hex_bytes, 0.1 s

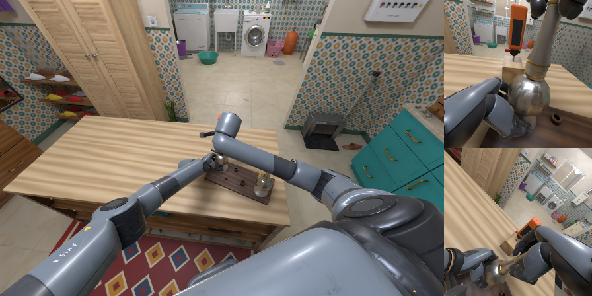R -3 532 492, 0 100 -1, -8 1 100, 17, tips 18 30 123, 25 64 124, 6 63 124, -13 42 57. L -10 711 495, 69 73 0, 8 -7 -99, 25, tips 21 -18 124, 26 -74 124, 6 -44 69, -13 -42 61. Base. Camera 738, 0 75 66, 100 0 0

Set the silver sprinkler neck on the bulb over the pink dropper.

7FD7FB7FE7FB7F7588C977F380D8038008008008007F48048017F481A800800800800800800E5F800800800800800800800800800800800800800800800
